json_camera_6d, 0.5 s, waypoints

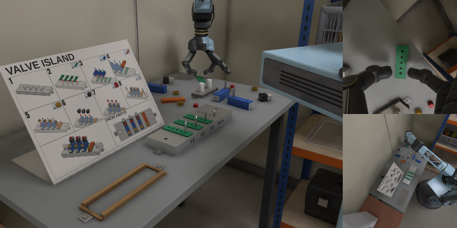R 133 -185 1540, 0 92 40, 99 -7 16, 31, tips 0 -28 158, 30 125 157, 0 26 160, -30 125 157. Base. Camera 460, -1 -92 -39
{"arm": {"position": [0.133, -0.185, 1.540], "rotation": [-0.172, -0.389, 0.905, 0.985, -0.072, 0.156], "gripper": 0.031, "thumb": [0.000, -0.028, 0.158], "index": [0.030, 0.125, 0.157], "middle": [0.000, 0.026, 0.160], "ring": [-0.030, 0.125, 0.157]}, "base": [0.000, 0.000, 0.000]}

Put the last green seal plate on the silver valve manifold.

{"arm": {"position": [0.138, -0.163, 1.550], "rotation": [-0.164, -0.391, 0.906, 0.986, -0.069, 0.149], "gripper": 0.031, "thumb": [0.000, -0.028, 0.158], "index": [0.030, 0.124, 0.157], "middle": [0.000, 0.026, 0.160], "ring": [-0.030, 0.125, 0.157]}, "base": [0.000, 0.000, 0.000]}
